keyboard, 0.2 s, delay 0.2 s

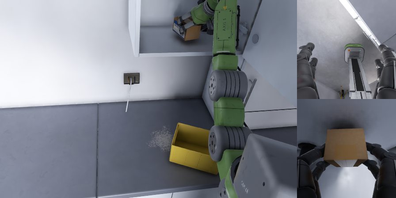R 196 392 944, -27 75 61, -92 0 -40, 63, tips 19 -40 146, 18 39 146, -18 39 146, -18 -40 146. L -456 527 289, 0 100 0, 59 0 81, 126, tips 18 74 147, 18 -74 147, -18 -74 147, -18 74 147. Camera 943, 4 65 76, 100 -6 0

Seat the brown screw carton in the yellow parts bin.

R> d8 r3 s46 i3 q3 j1 x15 L> s1
